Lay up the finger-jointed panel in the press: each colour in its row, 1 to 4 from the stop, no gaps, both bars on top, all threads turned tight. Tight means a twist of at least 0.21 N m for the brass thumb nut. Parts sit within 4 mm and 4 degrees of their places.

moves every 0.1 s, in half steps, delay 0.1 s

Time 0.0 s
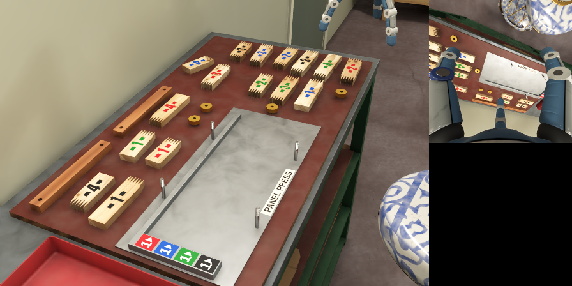C536 R574600492499600500443500418142t500418647i571541647m429541647e626541430

hold
R500494500
R500480500e500482500
R500464500e500464500
R500452500e500454500
R500448500e500456500
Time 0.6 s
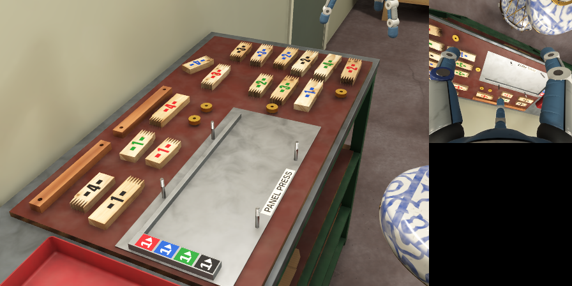C536 R574595492499600500443500418142t500418647i571541647m429541647e626537430

R500452500e500456500
R500462500e500456500
R500476500e500464500
hold
hold
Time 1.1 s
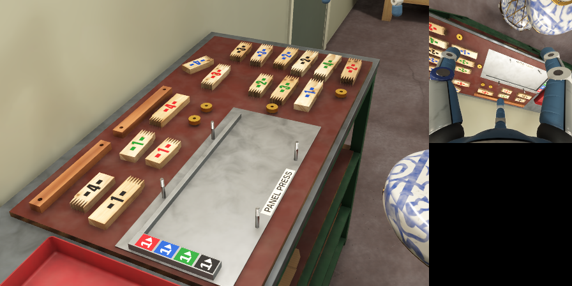C536 R574585492499600500443500418142t500418647i571541647m429541647e626526430

R500500500
hold
hold
B503497502
B511489509
B521478518
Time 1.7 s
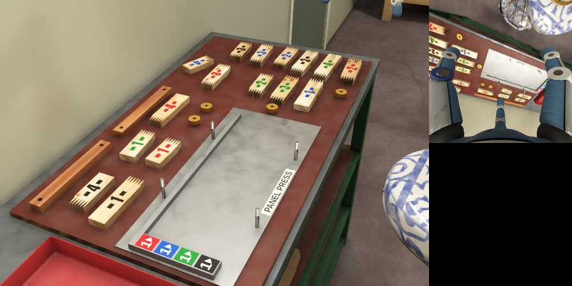C536 R573585493499600500444500417142t500418647i571541647m429541647e626526431

B531468526
B538462530
B540461532
R499500502 B537464530
B530470525
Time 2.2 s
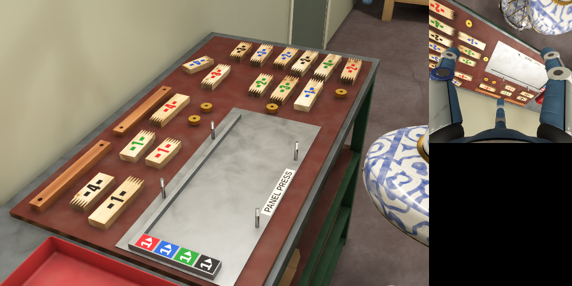C536 R561585511499600500452500412142t500418647i571541647m429541647e621526452

B520479517
B509491507
hold
hold
hold
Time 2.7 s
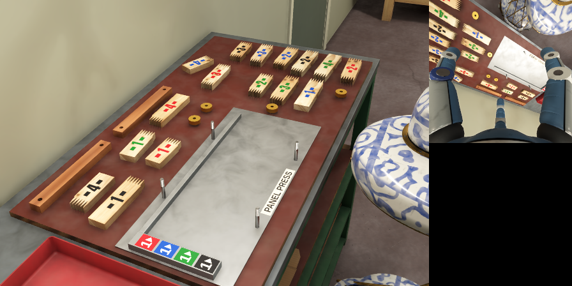C536 R556585517499600500456500410142t500418647i571541647m429541647e617526464

hold
hold
hold
R472522491500514500500t500505500i495497500m505497500
R443544483500528500500t500511500i491495500m509495500
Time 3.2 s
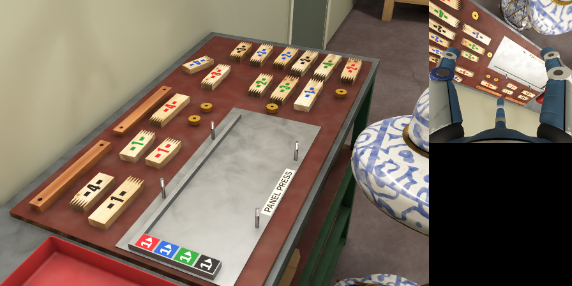C536 R555585517499600500455500411142t500418647i571541647m430541647e617526464

R428554477500534500500t500511500i490494500m510494500
R431554476500534500500t500509499i491495499m509495499
R432552478500534500500t500507500i491495500m509495500
R429552478500534503500t500505500i490494500m510495500
R428552477500534503500t500506500i490494500m510494500
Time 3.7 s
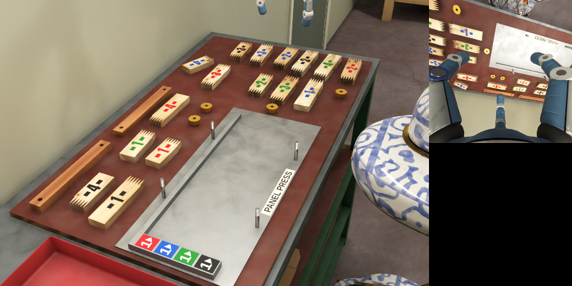C536 R537599512500600500430500429113t500434647i555532647m445532647e605526467

R431552476499534502500t500507500i490494500m510494500
R429554478500534500500t500508500i490494500m510494500
R429554478502534501500t500508500i490494500m510494500
R431552476500534503500t500508500i496498500m504498500
R432552478500534503500t500508500i496498500m504497500
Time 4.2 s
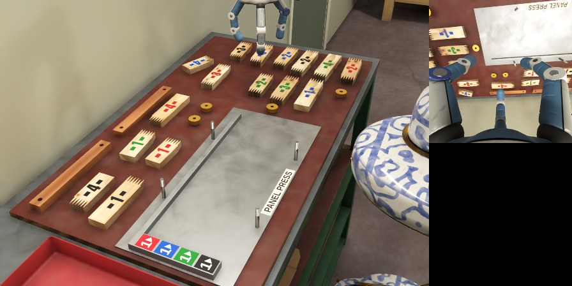C536 R519613506500600500411500454082t500445647i540523647m460523647e590530469

R431552479499534502500t500508500m503498500
R431554476500534500500t500500499m502499500
R431554476502534501500t500509499i486492497m514492497
R432552478500534503500t500502500i499499500m501500500
R431552479500534503500t500504500
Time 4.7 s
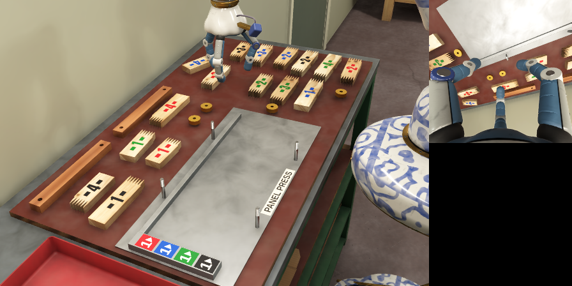C536 R501627500501600500401501483063t500456646i532518646m468518646e573537470

R431552479499534502500
R429552478499534502500
R429552478502534501500
R432554478502534501500
R432554478499534502500
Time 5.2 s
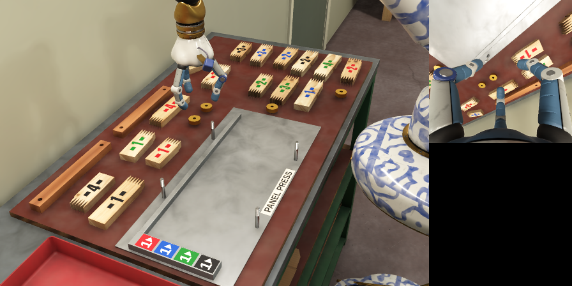C536 R482641494501600500401501514069t500457646i536521647m464521647e556550469

R431552479499534502500
R428552480500534503500
R429552478500534503500
R435548480500532503500
R459532488502520501500
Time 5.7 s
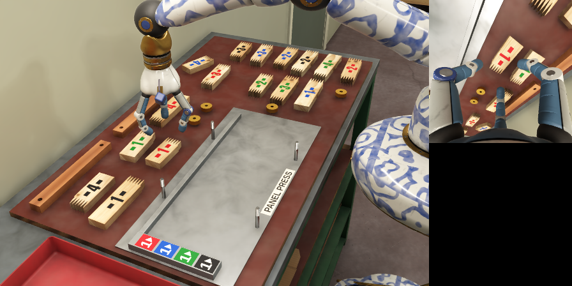C536 R464655488501600500410501544069t500457646i537521647m464521647e541569467

hold
R499498502499500502500
R500496503499500502500
hold
R500502500
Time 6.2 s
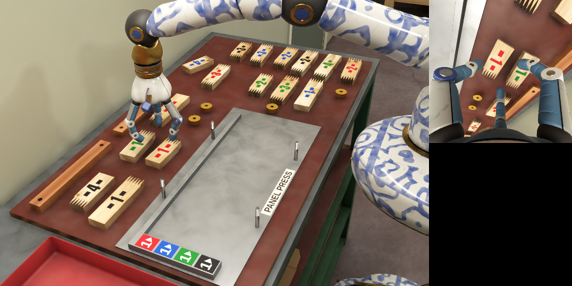C536 R460658487500600500413500549069t500457646i537521647m464521647e537577467

R502524501
R500550503
R500554503
R499546502
R500536500
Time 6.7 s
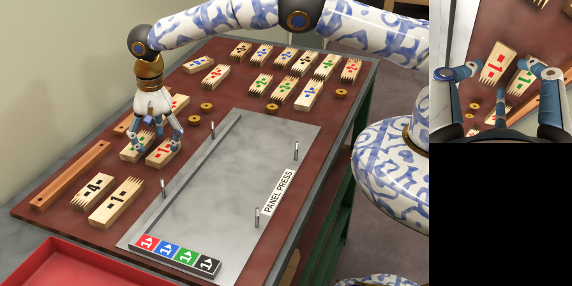C536 R460667488500600500413500549069t500457646i537521647m464521647e536580467

R500532500
R500518500
hold
hold
Rt500502501i497499500m503498500
Rt500508501i495498500m504497500
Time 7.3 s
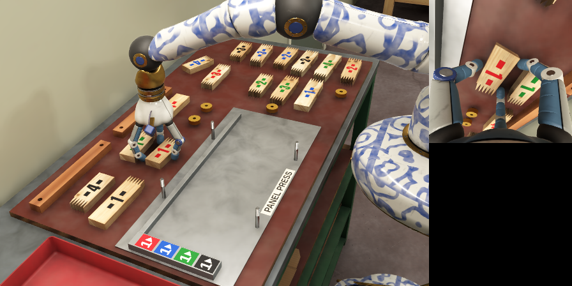C536 R460672488500600500413500549069t500457646i537521647m464521647e534583468

Rt500506500i495497500m505497500
Rt500506500i495497500m505497500
Rt500502500i499499500m501499500
Rt500505499i495497499m505497499
R501494498t500507498i493496498m507496498
R501470498
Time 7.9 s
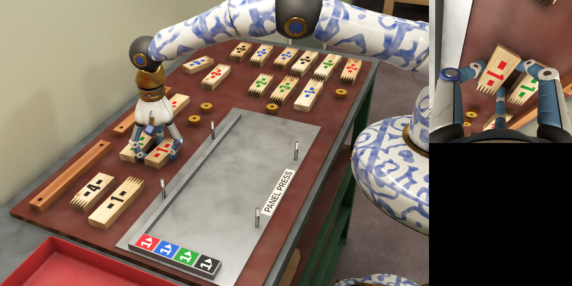C536 R460672488500600500413500549058t500463647i532519647m468519647e535583468

R501442498t500508498i493494498m506495498
R502422501i494494498
R502420501i495494498
R500446500
hold
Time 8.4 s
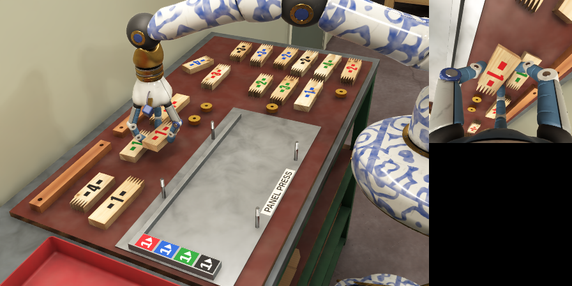C536 R460658488500600500413500549054t500464647i529518646m471518646e537576467

hold
Rm504495499
R503500492
R511500458500498500500
R518500419e515466446
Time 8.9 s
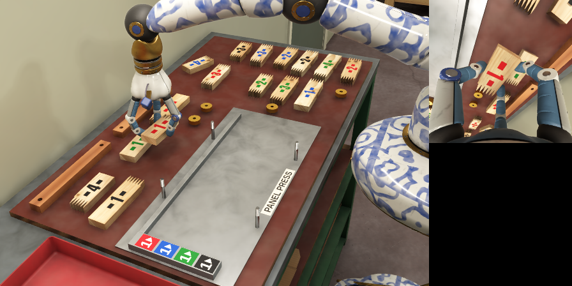C536 R460655487500600500413500549054t500464647i529518646m471518646e538575467

R523498388500496500500i496494499m503495499e519462430
R525498375500496500500
R526498370500496500500
R526498370498496499500
R525500372498496499500
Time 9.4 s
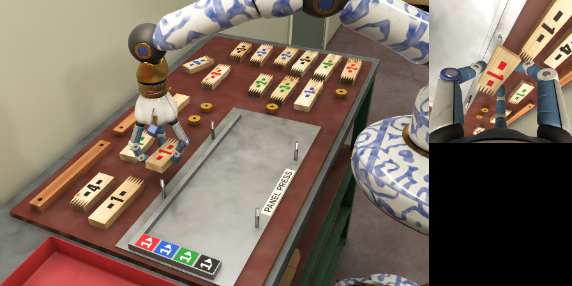C536 R465656463500600500412500547054t500464647i529518646m471518646e543566451

R523500373
R522500385500498500500
R520498405498496499500i497493498
R512498447
R503500482
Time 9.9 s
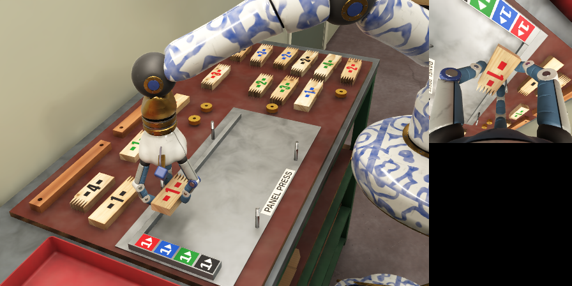C536 R472656428500600500410500544054t500464647i530518647m471518646e547564437

hold
Rt500507498i494496498m506496498
R500504500
R500530500
R499556502502502501500
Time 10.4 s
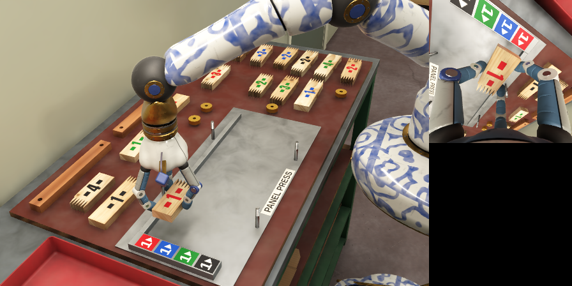C536 R472656426500600499410501544053t500464647i529518646m472518646e547565436

R499560502
R500550500
R502540501500500500500
R502534501
R500518500i495495499m504495499
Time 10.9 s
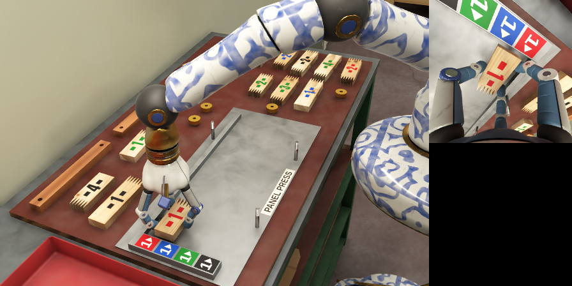C536 R472669426500600500410500544053t500464647i529518646m472518646e544571435

hold
R500500500
hold
Rt500505499i497496499m503496499
R500500500502500504500t500502500i499499500m501499500
R502498501504500508500t500499500i501500500m499500500
R503494500508500516500t500499500i501501500m499501500
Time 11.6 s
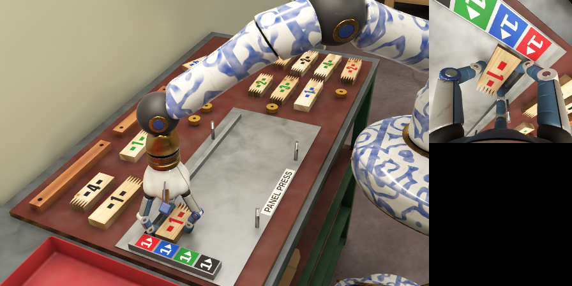C536 R472672426500600500410500544053t500464647i529518646m472518646e544571434

R504490498512500524500t500498500i502501500m498501500
R505488496513500529500t500498500i502501500m498501500
R502488497513500527500
R490490500510502520500
R478494503508500513500t500501500i502500500m498501500
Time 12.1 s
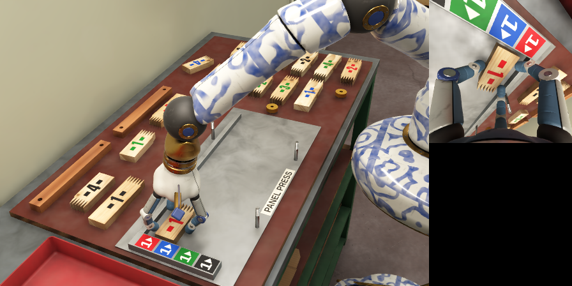C536 R472669426480597509413478543059t500461647i531520646m469519646e552563427

R472498504505500511500t500501500m498500500
R475498504505500511500m498500500
R483498503
hold
hold
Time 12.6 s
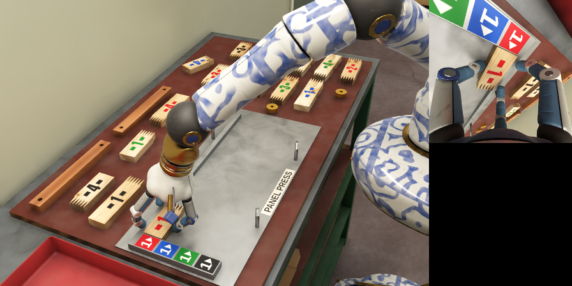C536 R466668427471594514415467542061t500461647i533520646m467520646e553565424

hold
R506496499t500499499i503502500m497502500
R511488498t500498499
R510460497t500498500i503501500m497501500
R509434504
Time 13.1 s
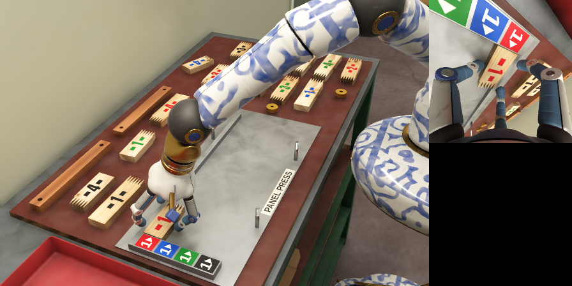C536 R467666427470594514416467542066t500459646i535521646m465521646e554564424

R531434535500500497500
R555454570
R573476593499500494500e541438545
R580492601498500493500e537446552
R582500605498500493500
